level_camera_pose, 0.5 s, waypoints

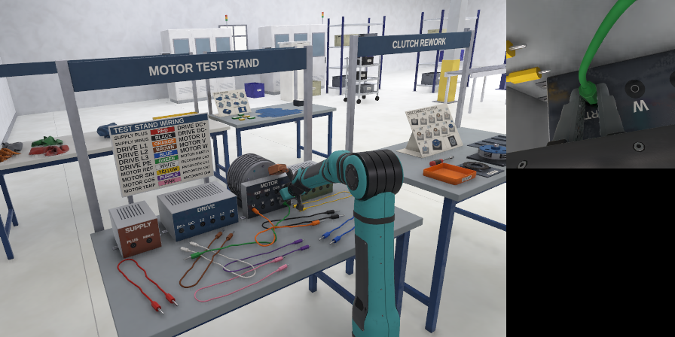R 106 688 1461, -35 71 62, -87 1 -50, 16. Base. Camera 735, -2 33 94, 100 5 0
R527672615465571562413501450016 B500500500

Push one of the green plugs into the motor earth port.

R526672616465571562413501450027 B501500500
